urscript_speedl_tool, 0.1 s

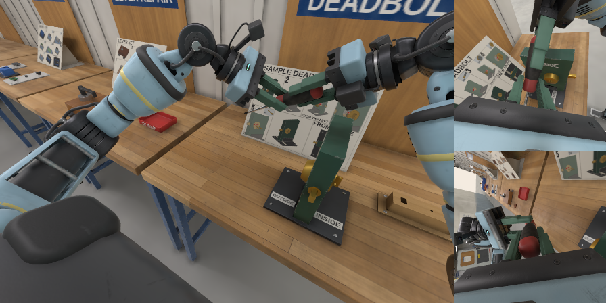R 153 171 380, -68 54 50, 68 72 14, 29. L 122 191 401, 85 52 -3, -29 43 -86, 26. Base. Camera 491, 0 65 76, 100 0 0

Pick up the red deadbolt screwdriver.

speedl(in_tool([0.000, 0.000, 0.000, 0.00, 0.00, 0.00]), a=5) # right
rq_move(255) # right
speedl(in_tool([0.000, 0.000, 0.000, 0.00, 0.00, 0.00]), a=5) # left
rq_move(255) # left
set_base([0.000, 0.000, 0.00])
